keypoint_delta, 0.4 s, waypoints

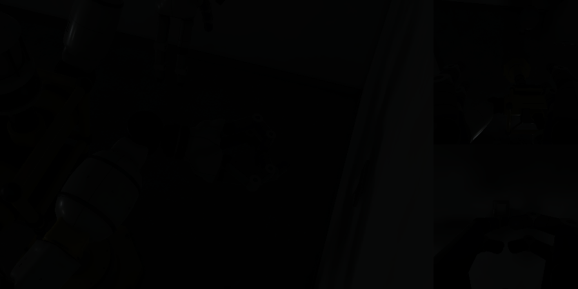R 153 955 710, 96 25 -8, 8 0 100, 0, tips 0 0 235, 29 18 173, -29 18 173, -29 -18 173. L -89 890 1064, 0 100 0, -29 0 -96, 202, tips 29 117 235, 29 -117 234, -29 -117 234, -29 117 234. Camera 2173, 0 78 63, 100 0 0

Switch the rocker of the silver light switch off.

R500499500499501493500501507t505480507i500506521m500507520r500493520 L500500500500500500500500500
